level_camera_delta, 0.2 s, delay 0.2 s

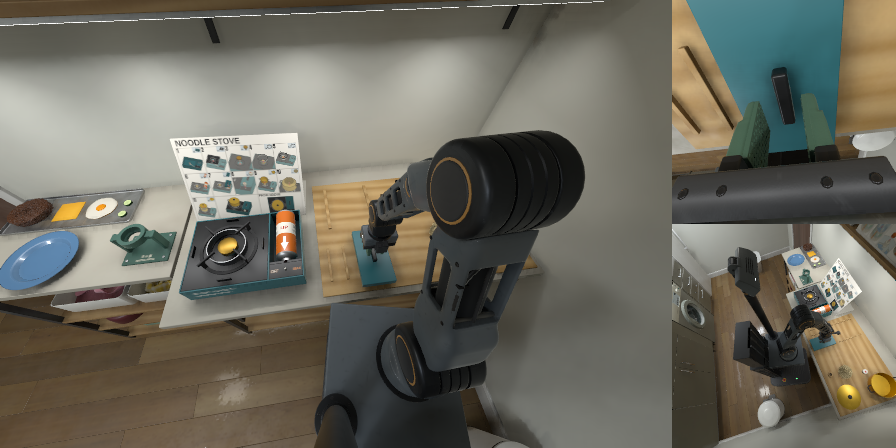R 123 633 342, 0 100 0, 99 0 15, 32. Base. Camera 715, 0 82 57, 100 0 0

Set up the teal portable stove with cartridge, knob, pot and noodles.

R501526500500501500500 B500500500
